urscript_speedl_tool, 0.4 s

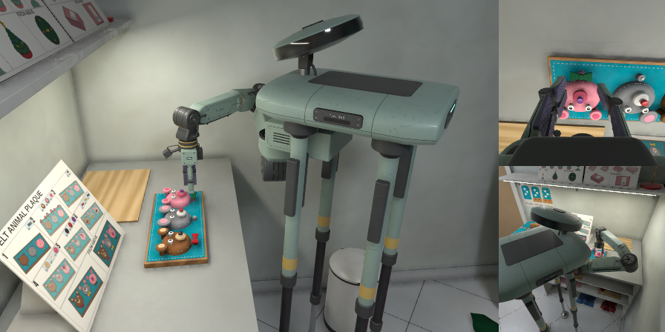R -202 667 1256, -1 100 0, 18 0 -98, 54. Base. Camera 752, 0 43 90, 100 -1 0

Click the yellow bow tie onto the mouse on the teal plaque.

speedl(in_tool([-0.217, 0.024, -0.045, 0.01, 0.00, -0.51]), a=5)
rq_move(141)
set_base([0.000, 0.000, 0.000])
